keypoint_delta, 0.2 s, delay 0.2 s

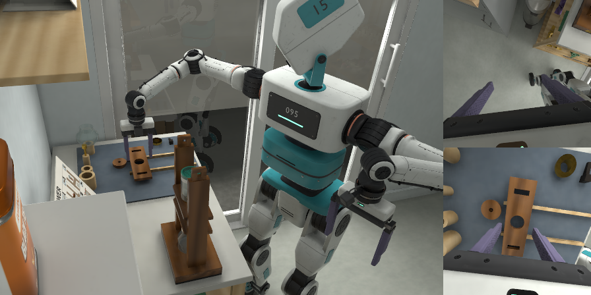R -293 970 1406, 0 100 0, 95 0 30, 81. L 382 775 755, 0 100 0, -70 0 72, 128. Base. Camera 1042, 3 54 84, 100 -5 0

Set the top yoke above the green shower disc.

R500510499499499500499500500 L500500500 B500500500
